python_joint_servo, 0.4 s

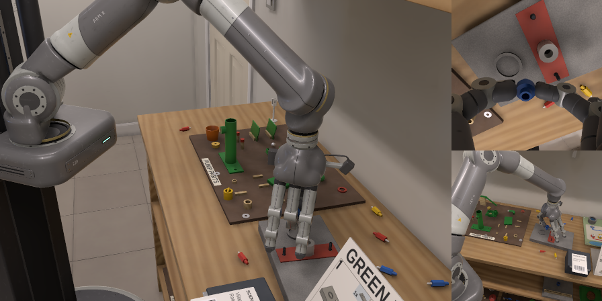R joints -31 46 -41 90 15 67 50, 666 28 92, 0 -1 -100, 2 -100 1, 19, tips 0 -23 157, 30 105 172, 0 18 160, -30 100 175. Torso joints 741. Camera 818 -793 675, -31 83 -46, 94 35 0
arm.servo_j([-0.533, 0.801, -0.709, 1.565, 0.264, 1.164, 0.881])
arm.gripper.move(0.019)
arm.move_thumb(0.000, -0.023, 0.157)
arm.move_index(0.030, 0.105, 0.172)
arm.move_middle(0.000, 0.018, 0.160)
arm.move_ring(-0.030, 0.100, 0.175)
torso.move(0.741)

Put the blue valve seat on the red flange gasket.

arm.servo_j([-0.439, 0.886, -0.688, 1.440, 0.277, 1.199, 0.860])
arm.gripper.move(0.004)
arm.move_thumb(0.000, -0.019, 0.155)
arm.move_index(0.030, 0.106, 0.172)
arm.move_middle(0.000, 0.010, 0.156)
